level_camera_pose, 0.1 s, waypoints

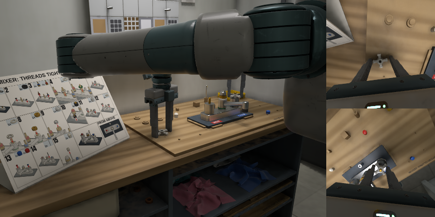R 312 292 1157, 0 100 0, 99 0 -17, 41. L -6 374 935, 0 100 0, 65 0 76, 67. Base. Camera 398, 0 29 96, 100 0 0
R578573539500600500599500483041 L499593484500600500565500576067 B500500500

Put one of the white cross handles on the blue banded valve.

R578573539500600500599500483031 L499594484500600500565500576067
